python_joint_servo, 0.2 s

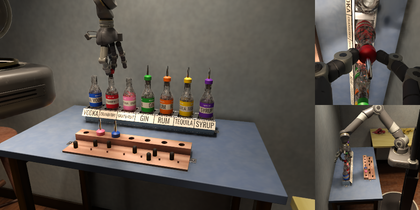R joints 20 40 50 102 -55 62 12, 601 162 249, 6 2 -100, 95 29 6, 25, tips 0 -25 175, 30 97 175, 0 23 177, -30 98 175. Torso joints 875. Camera -139 -516 406, 82 48 -31, 51 -86 1
arm.servo_j([0.354, 0.698, 0.865, 1.775, -0.960, 1.074, 0.207])
arm.gripper.move(0.025)
arm.move_thumb(0.000, -0.025, 0.175)
arm.move_index(0.030, 0.097, 0.175)
arm.move_middle(0.000, 0.023, 0.177)
arm.move_ring(-0.030, 0.098, 0.175)
torso.move(0.875)

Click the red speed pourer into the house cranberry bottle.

arm.servo_j([0.340, 0.720, 0.844, 1.785, -0.973, 1.036, 0.237])
arm.gripper.move(0.010)
arm.move_thumb(0.000, 0.005, 0.161)
arm.move_index(0.030, 0.095, 0.176)
arm.move_middle(0.000, -0.024, 0.151)
arm.move_ring(-0.030, 0.096, 0.176)
